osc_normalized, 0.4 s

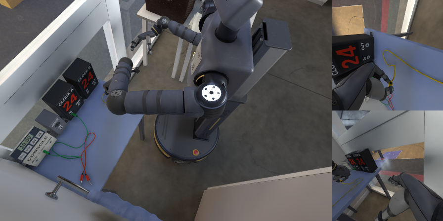R 417 -269 91, 5 81 -58, 100 -7 0, 96, tips 15 -12 123, 21 106 124, 4 106 125, -13 107 122, -28 104 102. L 500 95 79, -10 79 -60, -81 29 51, 1, tips 16 -35 124, 16 -58 126, 7 -45 63, -10 -43 56, -22 -41 51. Base. Camera 232 559 1052, -2 -42 -91, -99 -14 9

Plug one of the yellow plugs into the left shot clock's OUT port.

[0.000, 0.000, 0.000, 0.000, 0.000, 0.000, -1.00, 0.000, 0.000, 0.000, 0.000, 0.000, 0.000, 0.000, 0.000, 0.000, 0.000, 0.000, 0.000, 0.000, 0.000, 0.000, 0.175, 0.095, -0.002, 0.096, 0.177, -0.428, 1.00, 0.005, -0.023, -0.009, 0.008, 0.025, -0.007, 0.000, 0.000, 0.000, 0.000, 0.000, 0.000, 0.000, 0.000, 0.000, 0.000, 0.000, 0.000]
